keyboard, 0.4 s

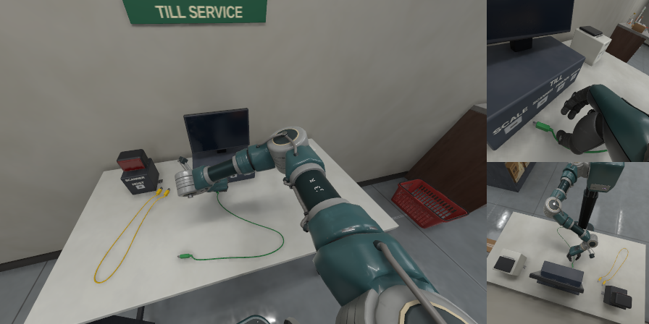R -118 564 456, -12 94 31, 84 -6 54, 26, tips 15 26 124, 24 67 125, 6 68 126, -10 40 66, -21 39 59. Base. Camera 647, 0 68 74, 100 0 0

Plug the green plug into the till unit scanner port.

> a3 f17 w8 q1
